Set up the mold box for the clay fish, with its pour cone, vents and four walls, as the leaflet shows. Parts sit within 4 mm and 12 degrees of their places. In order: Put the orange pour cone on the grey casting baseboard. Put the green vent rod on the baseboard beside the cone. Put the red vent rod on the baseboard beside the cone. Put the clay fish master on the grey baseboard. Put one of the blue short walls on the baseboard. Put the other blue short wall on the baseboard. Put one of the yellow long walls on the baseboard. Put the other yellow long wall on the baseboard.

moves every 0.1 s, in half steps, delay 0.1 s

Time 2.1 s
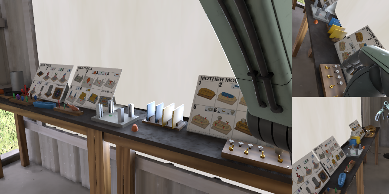C513 R596533381500600500470500595115t519487648i527625649m505626650r484626645e547522320

hold
R500494500
R500480500e500482500
R500464500e500464500
R500458500e500458500
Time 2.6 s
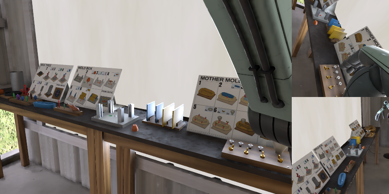C513 R596530382500600500470500595115t519487648i527625649m505626650r484626645e547520320

R499464498e498462499
R500478500e498474499
hold
hold
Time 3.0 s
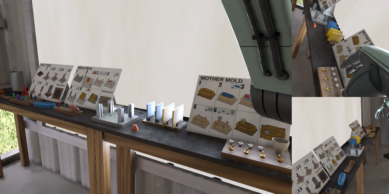C513 R596523381500600500470500595115t519487648i527625649m505626650r484626645e547512320

hold
hold
hold
B500500503
B500500512
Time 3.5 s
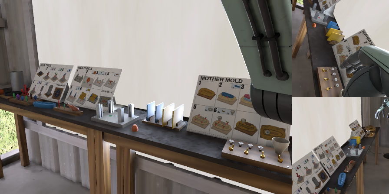C513 R596524381500600500470500595115t519487648i527625649m505626650r484626645e547512320

B500500525
R496500501 B500500537
B500500547
R496498501 B500500553
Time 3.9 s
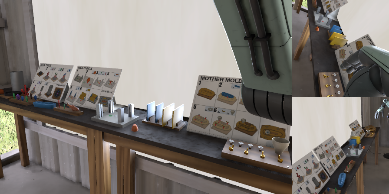C513 R589524388500600500463500593115t519487648i527625649m505626650r484626645e543512323

B500500556
B500500554
R500500500 B500500549
B500500540
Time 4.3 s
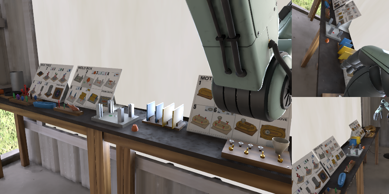C513 R568523401500600500448500585115t519487648i527625649m505626650r484626645e534512330

B500500529
B500500516
R504500498 B501500505
B505500500
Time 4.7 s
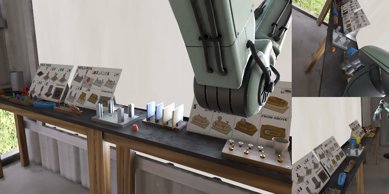C513 R555523407500600500440500580115t519487648i527625649m505626650r484626645e528512333

B511500500
B517500501
B522500502
B528500503
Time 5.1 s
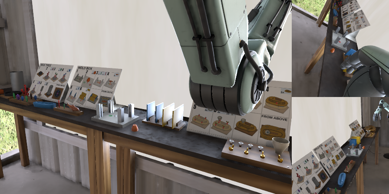C513 R553523410500600500440500580115t519487648i527625649m505626650r484626645e526512337

B533500504
B538500505
B542500506
B546500506
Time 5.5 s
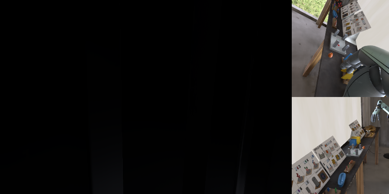C513 R543523423500600500439500579115t519487648i527625649m505626650r484626645e517512349

B550500506
B554500507
B557500507
B559501508
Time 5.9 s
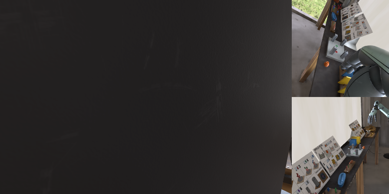C513 R527523441500600500438500578115t519487648i527625649m505626650r484626645e502512366

B561501508
B563500506
B564500506
B564501509
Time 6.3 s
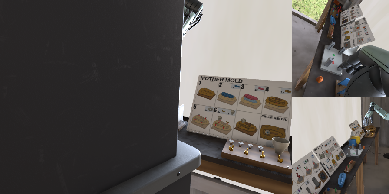C513 R507523463500600500436500577115t519487648i527625649m505626650r484626645e483512388

B564501508
B564500506
B563500506
B561501508
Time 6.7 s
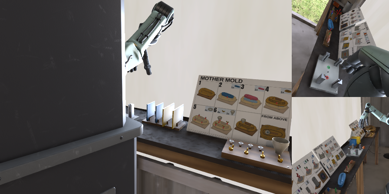C513 R485523486500600500434500575115t519487648i527625649m505626650r484626645e463512411

B559501508
B557500506
B554500505
B550500507
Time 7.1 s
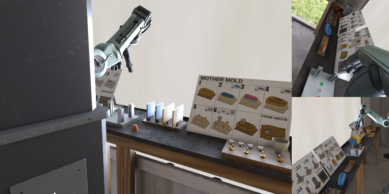C513 R464523507500600500433500574115t519487648i527625649m505626650r484626645e444512431

B546500506
B542500505
B537500505
B533500505
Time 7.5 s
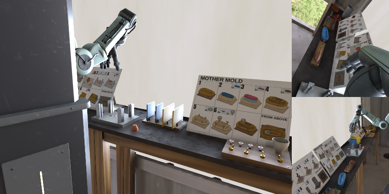C513 R446523525500600500431500573115t519487648i527625649m505626650r484626645e426512450

B528500504
B522500503
B516500502
B511500501
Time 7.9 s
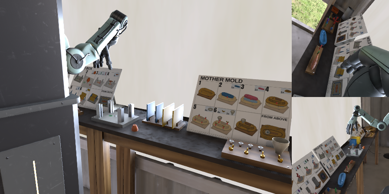C513 R437524533500600500430500572115t519487648i527625649m505626650r484626645e420512456

hold
hold
hold
hold
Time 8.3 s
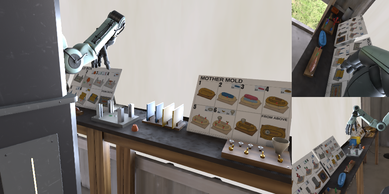C513 R435523535500600500430500572115t519487648i527625649m505626650r484626645e417512458

hold
hold
hold
Ri498500500m500489500r500496501
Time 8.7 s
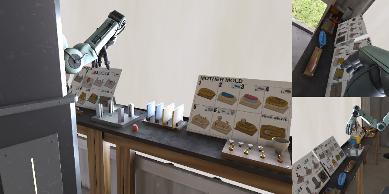C513 R435523535500600500430500572115t519487648i527625649m505626650r484626645e418512458

Ri496500500m500459491r500473498
Ri494500499m501435465r501433476
Ri494500499m503444447r502431446
Rm501471456r503457440
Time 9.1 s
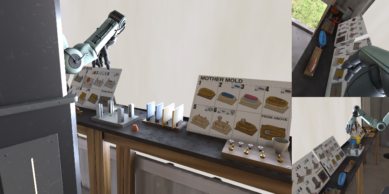C513 R435523535500600500430500572097t519487648i523625649m507581638r484591642e418512458

Rm501494477r502489460
Rm501499490r501499485
Rm500499495r500500496
hold
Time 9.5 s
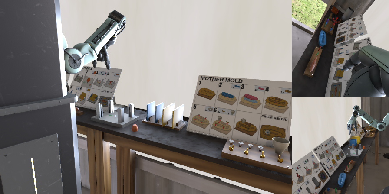C513 R435523535500600500430500572083t520487648i519625648m508554593r487548581e418512458

R500502498500502500500t500501500i500492502r500500499
R515512487500510500500t500505501i500489502
R532526472500522500500t500508501i500487501
R550544451502538500500t500509501i500489500
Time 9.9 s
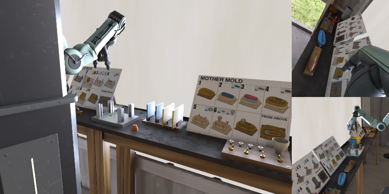C513 R436525534500600500433500574077t520489648i519618650m507552590r487548580e418513456

R568558436502552500500t500510500i500490500
R575566429502558500500t500510500i500490500
R577568428502558500500t500511500i500489500
R577570428502558498500t500511500i500489500
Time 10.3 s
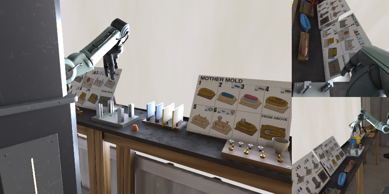C513 R450537521499600501464499593057t520502649i519604650m507552590r487548580e414522441

R577570428500558498500t500511500i500489500
R577570428500560498500t500511500i500495500
R577570430500560498500t500510500i500495500
R573572431500556498500t500501500
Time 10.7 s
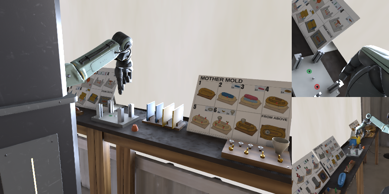C513 R468552505499600503508497600037t520515649i520591650m508552590r487548580e406528426

R568576436501552496500t500508499i501487498m500500498r500500498
R554584452501542496500t500501500i500499500m501500500r500501500
R539590467501528496500t500504500m500500501r500500501
R522580482498516498500r500500501
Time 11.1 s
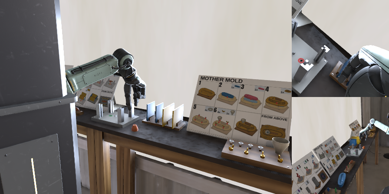C513 R482569491500600504545497589026t520523648i520583649m508552588r487548579e400530419

R508562491498508498500
R501534496
hold
R500500502
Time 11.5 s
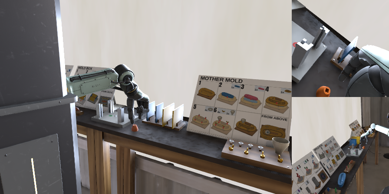C513 R485583488501600503552497585028t520523649i520588650m508552590r487548580e398531417

hold
hold
hold
hold
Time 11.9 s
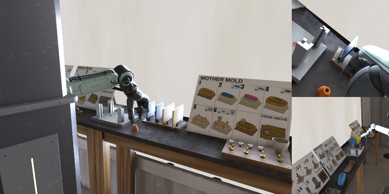C513 R485583489502600503552497585028t520523649i520588650m508552590r487548580e397531417

hold
hold
R495516503500508500500
R491534506500514500500
R488544508500516500500
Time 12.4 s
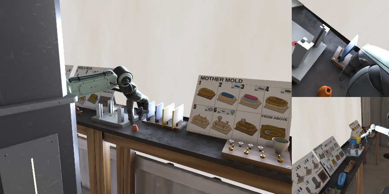C513 R485585489502600503555497583028t520523649i520588650m508552590r487548580e397531417

R488542508500516498500
R491534504500512498500
R496522501
hold
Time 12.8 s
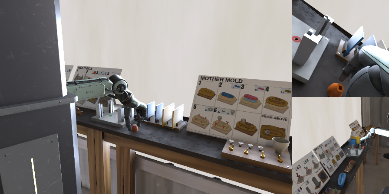C513 R483593491502600503563497577028t520523649i520588650m508552590r487548580e394531416

R500502500
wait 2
Rt500502500i500499500
R500502500t500506500i500495500
Rt500509500i500492500
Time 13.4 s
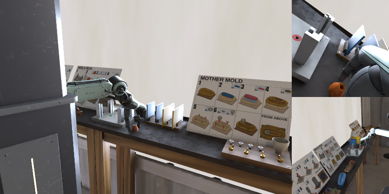C513 R483594491503600503563496577026t520524649i520588650m508552590r487548580e394531416

Rt500511500i501489500
Rt500511500i501489500
Rt500501499i500497499m500500499
Rt500504498i500495498m500500497r500500497
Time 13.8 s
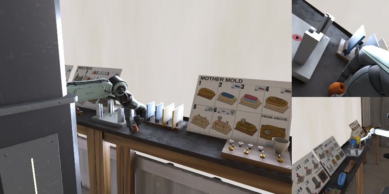C513 R483594491503600503563496577013t520533649i520579651m508552590r487548580e394531416

Rt501508497i501491497m500499496r500500496
Ri501492498m500500496
R500498500t501510498i501491498m500500496r500500497
R500480500m500500496r500500497
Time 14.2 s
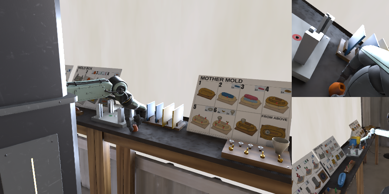C513 R483594491503600503563496577013t520533648i520578650m508552586r487548576e394531416

R498456502m500500496r500500497
R492428509500502502500m500500496r500501497
R484408521500502502500m500500496r500501497
R467406542500504500500
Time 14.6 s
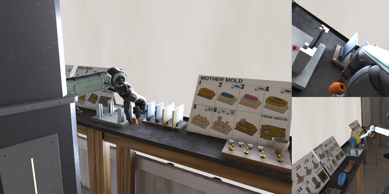C513 R481582492502600503564496577013t520533648i520578650m508552580r487549572e393531416

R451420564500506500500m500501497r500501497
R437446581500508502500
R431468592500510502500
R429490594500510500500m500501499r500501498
